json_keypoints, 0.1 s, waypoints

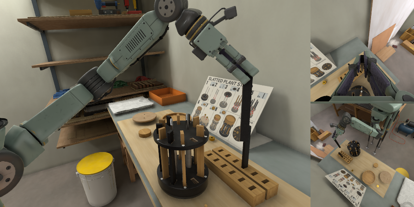R 864 -96 1190, 61 -38 -70, -53 -84 -1, 8. Base. Camera 532 -452 1272, 24 92 -31, 95 -28 -9
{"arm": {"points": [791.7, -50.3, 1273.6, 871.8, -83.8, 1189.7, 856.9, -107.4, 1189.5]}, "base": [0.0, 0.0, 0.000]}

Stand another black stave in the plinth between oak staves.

{"arm": {"points": [759.9, -13.0, 1304.4, 815.9, -77.9, 1219.8, 799.3, -89.1, 1219.8]}, "base": [0.4, 0.1, -0.001]}
